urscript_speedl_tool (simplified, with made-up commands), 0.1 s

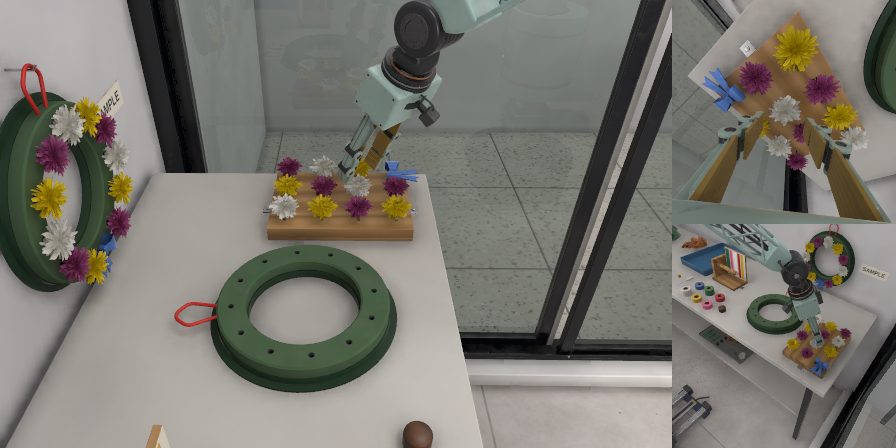R 47 567 944, -29 91 29, -72 0 -70, 69. Base. Camera 655, 0 61 80, 100 1 0

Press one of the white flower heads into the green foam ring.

speedl(in_tool([0.029, 0.003, 0.070, 0.00, 0.00, 0.00]), a=5)
rq_move(155)
set_base([0.000, 0.000, 0.00])
